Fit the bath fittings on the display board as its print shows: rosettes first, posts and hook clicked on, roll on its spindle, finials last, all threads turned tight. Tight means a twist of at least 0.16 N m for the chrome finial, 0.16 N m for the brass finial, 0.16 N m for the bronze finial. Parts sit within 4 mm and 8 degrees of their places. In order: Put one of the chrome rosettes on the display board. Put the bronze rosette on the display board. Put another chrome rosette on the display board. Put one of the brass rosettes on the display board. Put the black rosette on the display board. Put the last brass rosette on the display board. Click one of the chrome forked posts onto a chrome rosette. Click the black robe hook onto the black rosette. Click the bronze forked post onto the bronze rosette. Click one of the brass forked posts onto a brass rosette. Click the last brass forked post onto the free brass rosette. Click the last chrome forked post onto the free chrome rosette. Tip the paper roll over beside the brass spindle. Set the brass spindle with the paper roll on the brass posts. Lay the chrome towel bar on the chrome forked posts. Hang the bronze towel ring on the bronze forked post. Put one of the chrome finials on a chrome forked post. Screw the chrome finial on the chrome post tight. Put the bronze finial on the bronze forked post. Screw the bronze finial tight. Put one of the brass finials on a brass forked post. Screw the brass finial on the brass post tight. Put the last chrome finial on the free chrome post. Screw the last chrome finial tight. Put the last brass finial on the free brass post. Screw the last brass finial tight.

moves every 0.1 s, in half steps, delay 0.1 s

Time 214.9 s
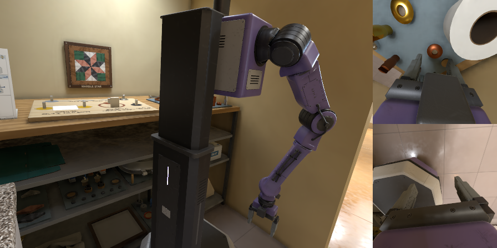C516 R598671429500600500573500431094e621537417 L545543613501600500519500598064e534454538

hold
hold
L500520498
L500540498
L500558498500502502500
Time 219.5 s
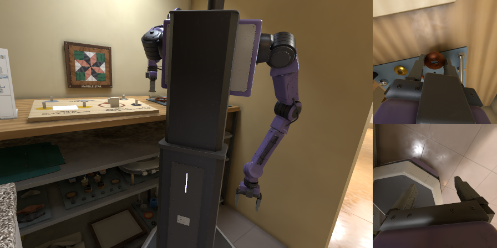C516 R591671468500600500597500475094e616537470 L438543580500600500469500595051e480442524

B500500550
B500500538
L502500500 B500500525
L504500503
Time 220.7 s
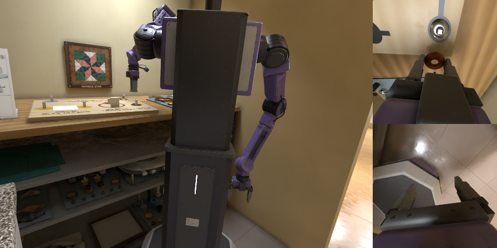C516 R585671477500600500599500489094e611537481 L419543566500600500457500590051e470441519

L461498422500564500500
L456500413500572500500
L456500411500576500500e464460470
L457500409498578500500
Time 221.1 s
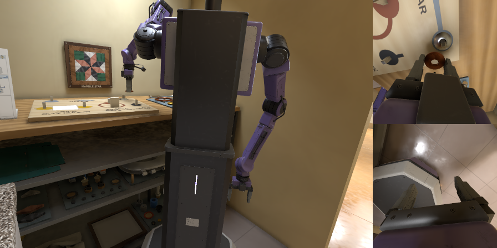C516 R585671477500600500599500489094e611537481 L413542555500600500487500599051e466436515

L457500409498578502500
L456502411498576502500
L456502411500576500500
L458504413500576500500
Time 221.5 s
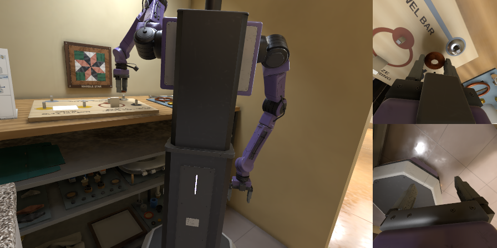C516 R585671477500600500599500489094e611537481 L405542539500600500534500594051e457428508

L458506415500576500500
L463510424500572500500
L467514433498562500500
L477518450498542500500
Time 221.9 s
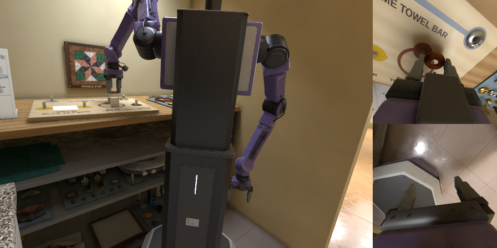C516 R585671477500600500599500489094e611537481 L399542528500600501565500576051e449424502

L485522467
L492520483
L497516493
hold
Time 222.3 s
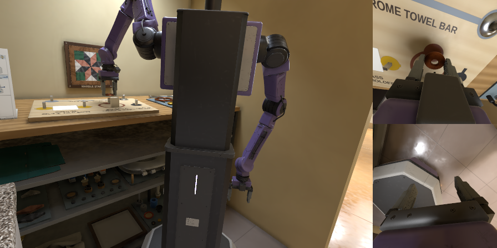C516 R585671477500600500599500489094e611537481 L396546521500600500578500563051e442424500

L500506500
hold
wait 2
L498506498
L498510498
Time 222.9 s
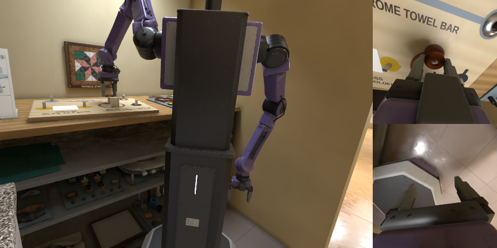C516 R585671477500600500599500489094e611537481 L396546521500600500578500563051e442425500

L498514498
L498516498
L500518498
L500518498
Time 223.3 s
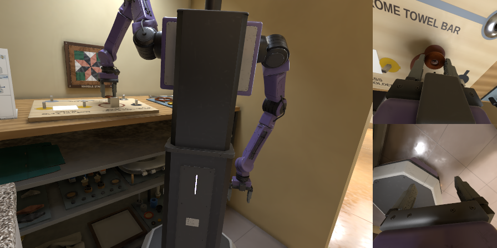C516 R585671477500600500599500489094e611537481 L396548521500600500578500563051e440426501

L500518500
L500518500
L500518500
L500518500e497508508
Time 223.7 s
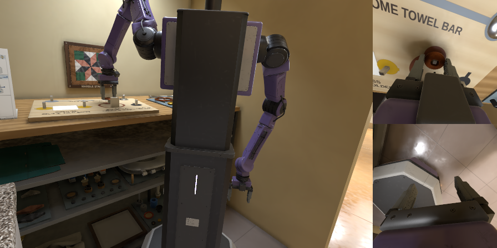C516 R585671477500600500599500489094e611537481 L396551520500600500578500563051e438427502

L500516500502500500500e497508508
L500516500e497508506
L500516500e493506505
L500518498e491506505
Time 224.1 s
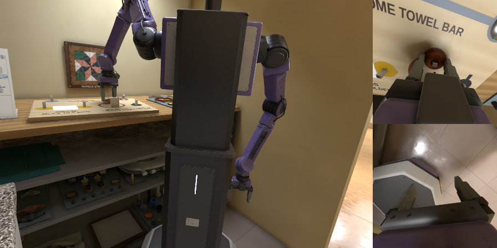C516 R585671477500600500599500489094e611537481 L396553521500600500578500563051e438428503

L500518500e491506505
L500518500e492508503
L502516500e493506503
Le496504501
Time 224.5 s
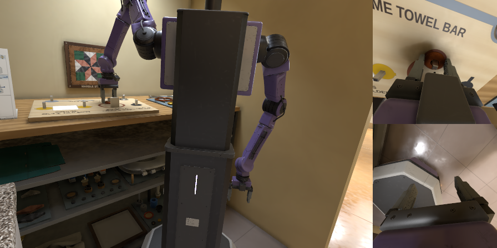C516 R585671477500600500599500489094e611537481 L396556520500600500578500563051e436430504

L500502500
L500502500
hold
hold
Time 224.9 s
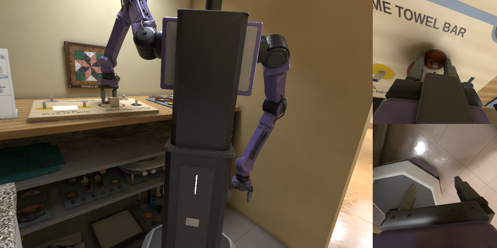C516 R585671477500600500599500489094e611537481 L396556520500600500578500563051e436430503

hold
hold
L500502500500500500513
hold
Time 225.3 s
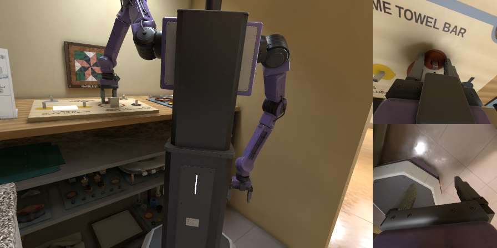C516 R585671477500600500599500489094e611537481 L396556520500600501578500563051e436430503

hold
hold
L502490500
L504464503
L513436510500498500500
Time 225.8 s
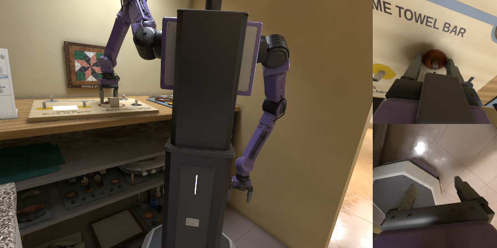C516 R585671477500600500599500489094e611537481 L396555521500600501578500563064e436429503

L534418529500492500500
L560422549500484500500
L587446569500474500500
L604472580498470500500
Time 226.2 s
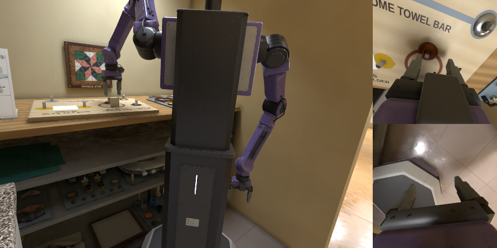C516 R585671477500600500599500489094e611537481 L401543525500600501575500567064e447424501

L615490582498468500500
L622496578498468500500e607514518
L627500573500466500500e604516509
L630500567500466498500e599518502
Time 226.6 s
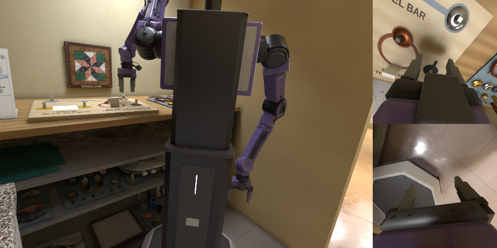C516 R585671477500600500599500489094e611537481 L419540538499600500562501579064e464424503

L632502566500466498500e578512493
L632502564500468498500e555504486
L634502564500468498500e535498485
L634500562502468498500e522496487
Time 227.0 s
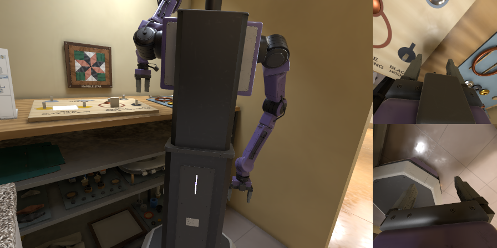C516 R585671477500600500599500489094e611537481 L440540548499600499546501589064e478426503

L634498562502466498500e515498492
L635498560502466498500e512502498
L635500560500466498500e512508504
L635500560500466498500e510514512
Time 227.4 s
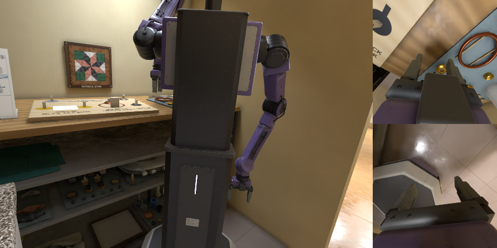C516 R585671477500600500599500489094e611537481 L461540558499600500529500596064e481426502

L635502560500466500500e510520518
R500502500 L631506558500468500500e509524524
L620510552500470498500e506530529
L599516543502474498500e504530529
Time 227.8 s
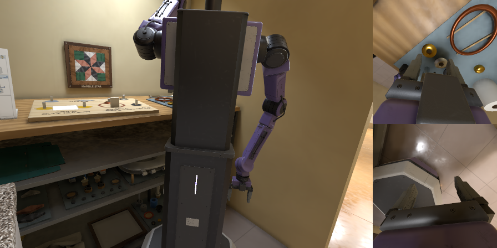C516 R585671477500600500599500489094e611537481 L485540569499600499510501599064e484431505

L566520530e500526524
L538524516e495518520
L515520506e490510515
L506516503e488506510
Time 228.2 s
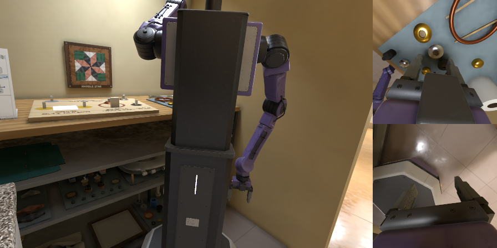C516 R585671477500600500599500489094e612537481 L493543572500600500503500600064e484434509

Le491502507
hold
L500502500
hold
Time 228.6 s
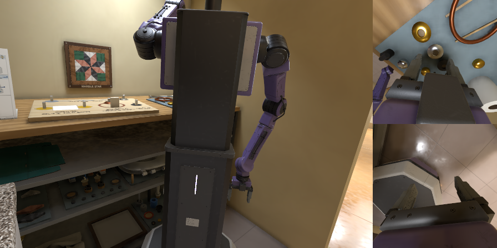C516 R585671477500600500599500489094e611537481 L494544573500600500503500600064e483435510

hold
L498528502
L495556503500498500500
L495578503
L498580502
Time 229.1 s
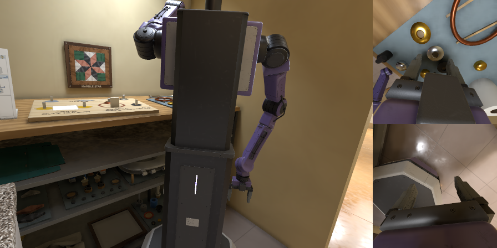C516 R585671477500600500599500489094e611537481 L493550573500600500502500600064e483438513

L500558500
L500534498500500500500
hold
L500504500500500500460
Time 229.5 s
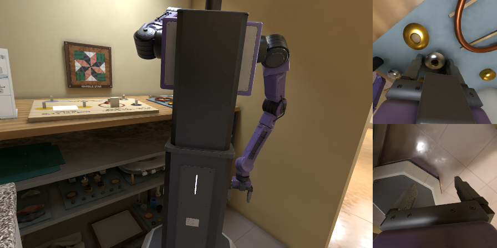C516 R585671477500600500599500489094e611537481 L493557573500600500502500600064e484442515

L500502500500500500460
L500502500500500500460
L500502500500500500490
L500498500500500500490
L500478500500500500490
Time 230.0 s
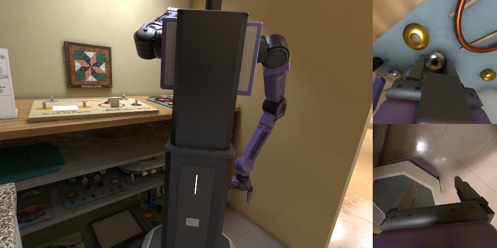C516 R585671477500600500599500489094e611537481 L493558573500600500502500600051e484442515

L500454500
L500438500
L500438498
L500456498
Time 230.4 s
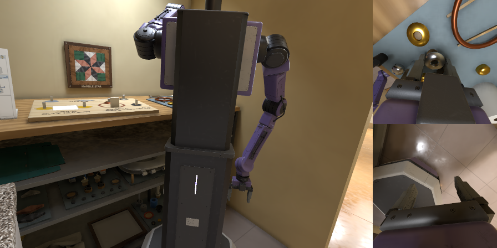C516 R585671477500600500599500489094e611537481 L493551573500600500502500600051e483439513

L500476500
hold
hold
hold
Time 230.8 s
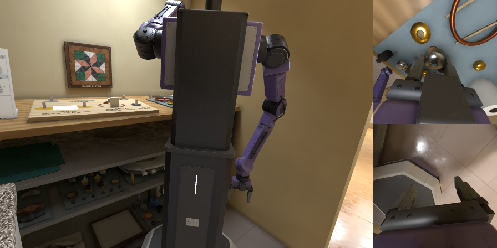C516 R585671477500600500599500489094e611537481 L493546573500600500502500600051e483436511

hold
L471502490500504500500
L441500477500508500500
L404500464500514500500
L382498452500518500500
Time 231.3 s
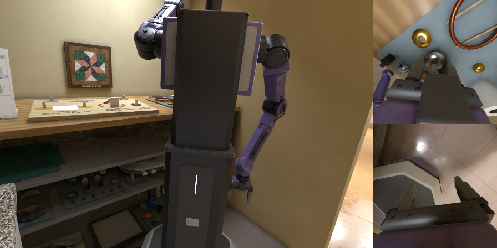C516 R585671477500600500599500489094e611537481 L488546571500600500504500600051e481435511

L370498447500520500500
L366498446500520500500
L367498444498520500500
L365498444498520500500
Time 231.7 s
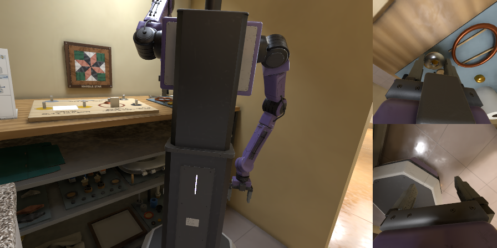C516 R585671477500600500599500489094e611537481 L468545563500600500515500599051e470428508

L365498444498520500500
L362498446500520502500e408480468
L364498446500520502500
L364498446500520502500
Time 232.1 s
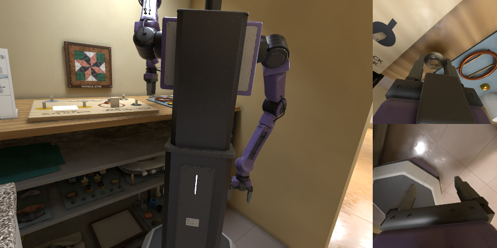C516 R585671477500600500599500489094e611537481 L446545555500600500526500597051e455424504

L365498444500520500500
L364498446500520500500
L364498446500520502500
L364498446500520502500
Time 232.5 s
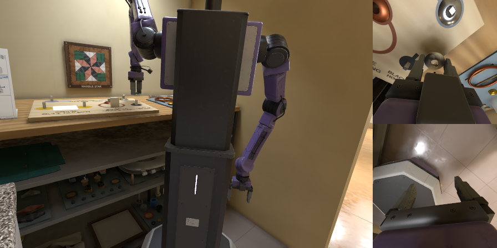C516 R585671477500600500599500489094e611537481 L425544546501600500536500593051e440423497

L362498446500520502500
L362498446498520502500
L362498446498520502500e437516459
L362498446498520502500e454516471
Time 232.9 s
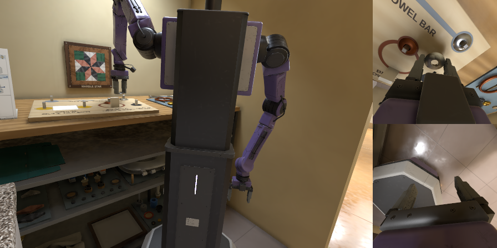C516 R585671477500600500599500489094e611537481 L401544536500600500548500588051e425425488

L362498446500520502500e466516485
L364496446500520500500e474518496
L364496446500520500500e473522504
L362496446500522502500e473528508
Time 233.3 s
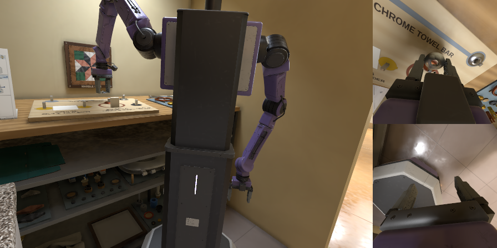C516 R585671477500600500599500489094e611537481 L382543529501600499556500583051e421427486

L362498446500522502500e468534512
L362498446500522502500e464540513
L364498448500520502500e458548510
L364498448502520502500e449554501
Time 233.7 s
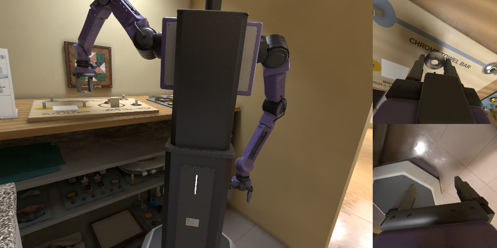C516 R585671477500600500599500489094e611537481 L357542519501600499567500575051e413434488

L364500446502520502500e441562487
L366502446500520500500e438572483
L376508450500520500500e440580483
L391512456500518502500
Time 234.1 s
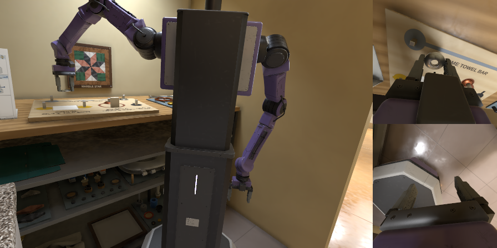C516 R585671477500600500599500489094e611537481 L339542512501600500573500568051e406442486

L422518468
L452522481
L479522491
L492518497
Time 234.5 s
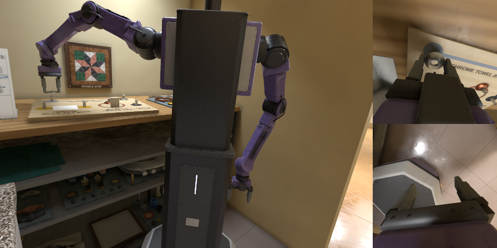C516 R585671477500600500599500489094e612537481 L326545506500600500578500563051e398454484

L498510500500500500500
hold
hold
hold
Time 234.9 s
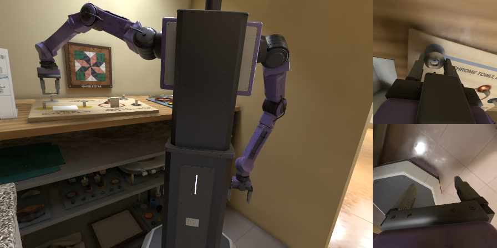C516 R585671477500600500599500489094e612537481 L325546506500600500578500563051e398455483

hold
L500506500
L500512500
L500516500
L500516500
L500516498
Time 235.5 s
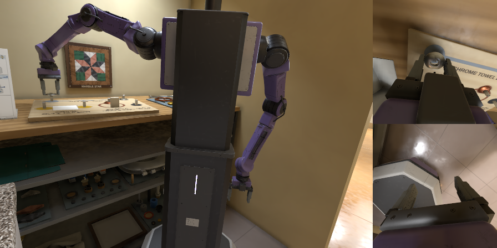C516 R585671477500600500599500489094e612537481 L325547506500600500578500563051e397456483

L502518498
L502518500
L502518500
L500516500
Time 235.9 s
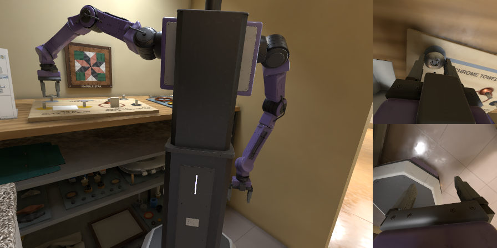C516 R585671477500600500599500489094e612537481 L326550506500600500578500563051e397458483

L500516500
L500516500
L500518500
L500518500
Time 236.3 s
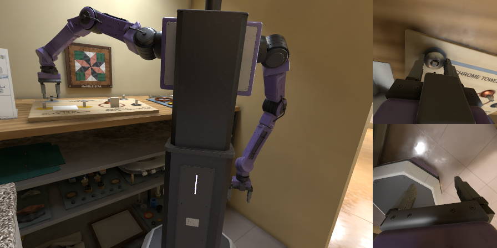C516 R585671477500600500599500489094e612537481 L326553506500600500578500563051e396459483

L500518500
L500516500
L500516500
L500514500
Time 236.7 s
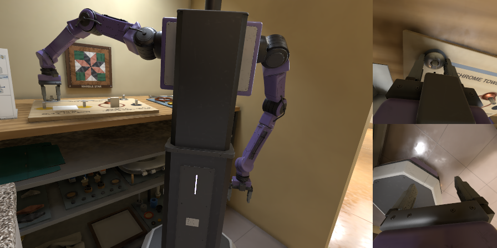C516 R585671477500600500599500489094e612537481 L326555506500600500578500563051e396461483

hold
hold
hold
L500504500
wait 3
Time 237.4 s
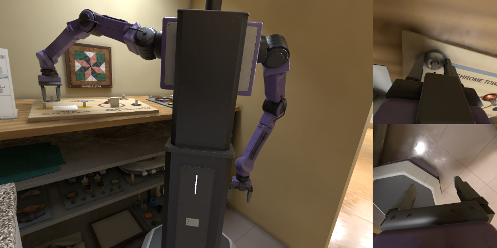C516 R585671477500600500599500489094e611537481 L325556506500600500578500563051e396461483

L500502500
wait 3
L500502500500500500513
hold
hold
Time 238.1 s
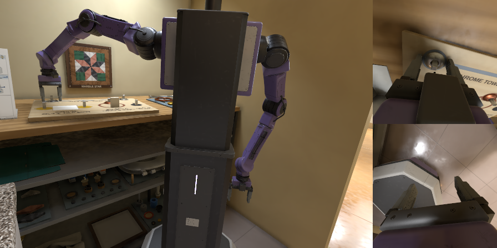C516 R585671477500600500599500489094e612537481 L325556506500600500578500563064e396461483

hold
L500498500
L502474500
L508444503
L531422511
L560420519
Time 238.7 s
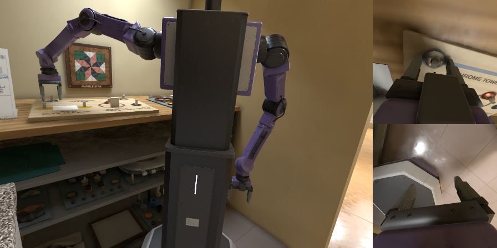C516 R585671477500600500599500489094e612537481 L326551507500600500578500563064e398456484

L594440532
L622466540
L637486546
L644496549
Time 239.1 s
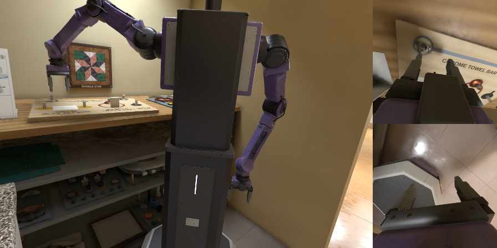C516 R585671477500600500599500489094e612537481 L340542512499600500578500563064e408440488

L646498550
L648500550
L648500550
L648502550
